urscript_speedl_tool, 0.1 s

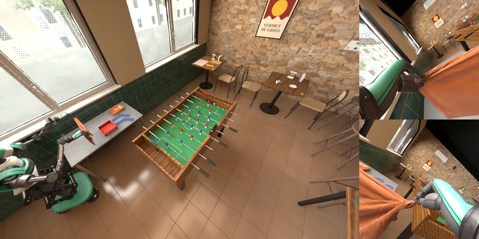R -1149 1095 812, 37 81 46, 52 -59 62, 0, tips 8 49 123, 22 49 125, 2 54 129, -12 47 122, -27 49 109. L -1500 1098 1097, 36 82 45, -51 58 -64, 1, tips 15 -41 124, 21 -56 127, 6 -58 126, -13 -48 122, -28 -49 110. Base. Camera 1436, -4 74 67, 100 6 0

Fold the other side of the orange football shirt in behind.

speedl(in_tool([-0.011, 0.074, -0.024, 0.00, 0.00, 0.00]), a=5) # right
rq_move(255) # right
set_thumb([0.000, 0.000, 0.000]) # right
set_index([0.000, 0.000, 0.000]) # right
set_middle([0.000, 0.000, 0.000]) # right
set_ring([0.000, 0.000, 0.000]) # right
set_little([0.000, 0.000, 0.000]) # right
speedl(in_tool([0.004, -0.079, -0.031, 0.00, 0.00, 0.00]), a=5) # left
rq_move(255) # left
set_thumb([0.000, 0.000, 0.000]) # left
set_index([0.000, 0.000, 0.000]) # left
set_middle([0.000, 0.000, 0.000]) # left
set_ring([0.000, 0.000, 0.000]) # left
set_little([0.000, 0.000, 0.000]) # left
set_base([0.000, 0.000, 0.00])
